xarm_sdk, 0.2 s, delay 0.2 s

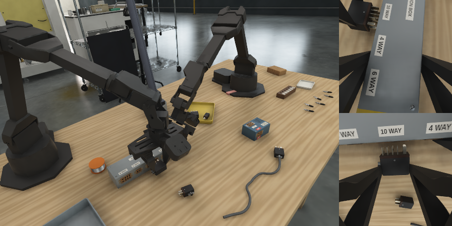R 332 -152 41, 1 -1 -100, -14 99 -1, 38. L 255 -102 27, 15 -62 -77, -97 -24 -1, 62. Camera 724 -309 464, -76 39 -52, 50 86 -7
right.set_servo_cartesian([332.4, -152.1, 41.5, -179.2, 0.5, -172.1])
right.set_gripper_position(489)
left.set_servo_cartesian([254.7, -102.0, 26.7, -179.6, -39.4, -76.6])
left.set_gripper_position(799)

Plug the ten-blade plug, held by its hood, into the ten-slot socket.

right.set_servo_cartesian([327.0, -154.1, 39.0, -178.7, 0.3, -172.2])
right.set_gripper_position(427)
left.set_servo_cartesian([254.7, -101.9, 26.7, -179.6, -39.4, -76.6])
left.set_gripper_position(735)
